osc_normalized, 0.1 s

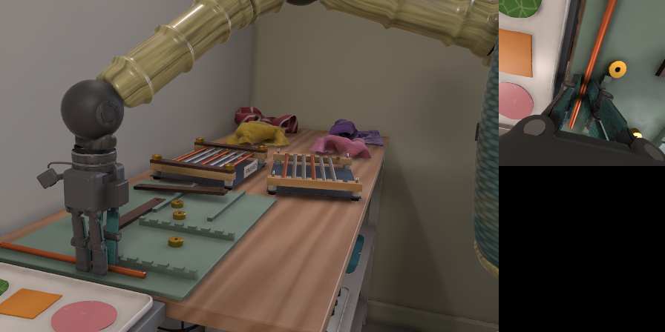R 686 336 26, 0 0 -100, 16 -99 0, 16. Base. Camera 147 862 366, 46 -86 -24, -88 -48 5

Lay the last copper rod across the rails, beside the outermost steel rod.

[0.000, 0.000, 0.000, 0.000, 0.000, 0.000, 1.00, 0.000, 0.000, 0.000]
